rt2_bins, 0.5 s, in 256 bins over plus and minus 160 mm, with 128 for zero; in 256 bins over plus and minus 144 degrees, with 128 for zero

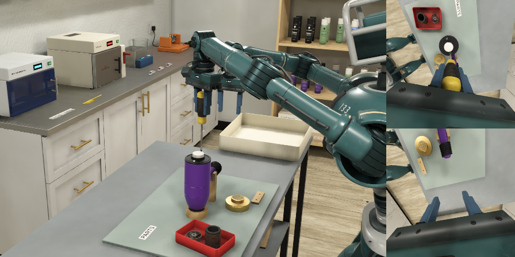R 501 -279 1111, 0 0 -100, 100 -8 0, 55. L 532 -35 1178, 0 0 -100, 84 -54 0, 29. Base. Camera 149 1352 1622, 27 -90 -33, -96 -29 2

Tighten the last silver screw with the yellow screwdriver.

0 128 128 128 128 128 128 127 127 128 128 128 128 75 253 128 128 128
